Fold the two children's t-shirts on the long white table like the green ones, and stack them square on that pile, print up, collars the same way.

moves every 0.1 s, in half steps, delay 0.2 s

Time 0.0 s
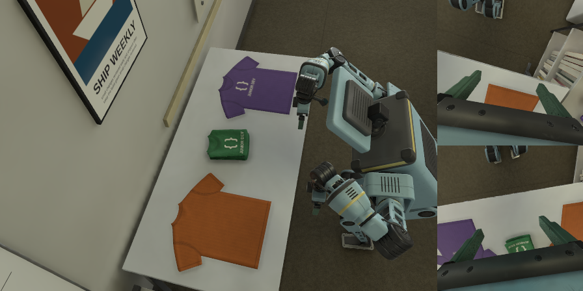C557 R564833501501600500481500402110e603806561 L567845404500600500482500402110e617805347

hold
R495504504
R491512513500500500492
R481524526
R472534535500502500492
R465544544
R459550555500502500492
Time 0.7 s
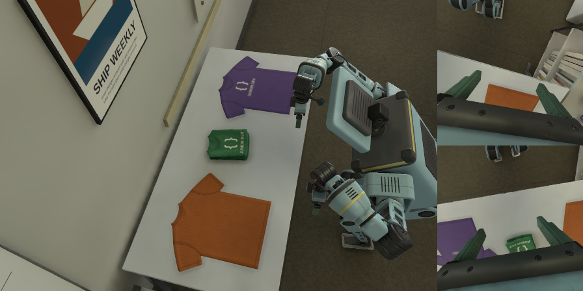C557 R560838506501600500480500402094e602809564 L567845404500600500482500402110e617805347

R454554559
R453556561499502502492
R454556559e500530530
R454556559502502501492
R454556559502504501500
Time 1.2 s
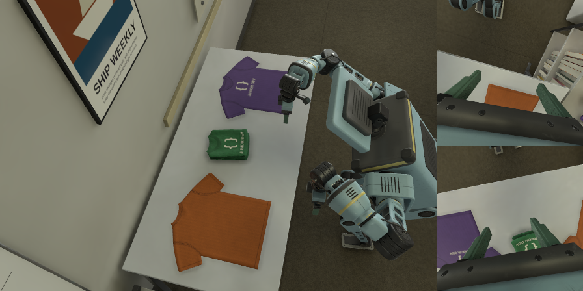C557 R549851520501600500479500402078e600818571 L567845404500600500482500402110e617805347

R454556559500504500492
R454556559
R454556559500502500492
R454556559
R454556559501502503495
